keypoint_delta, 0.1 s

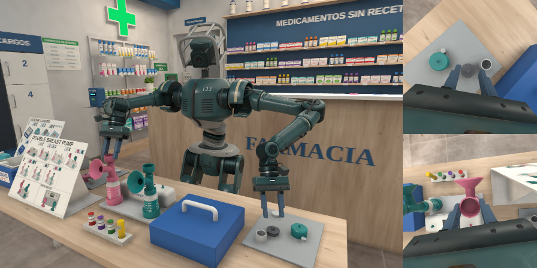R -372 300 924, -15 91 -40, -93 0 37, 42. L 226 441 710, 2 90 -45, -100 0 -4, 42. Base. Camera 522, 0 23 97, 100 2 0

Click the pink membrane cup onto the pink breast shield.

R500502500491501504509501497 L500500500 B500500500
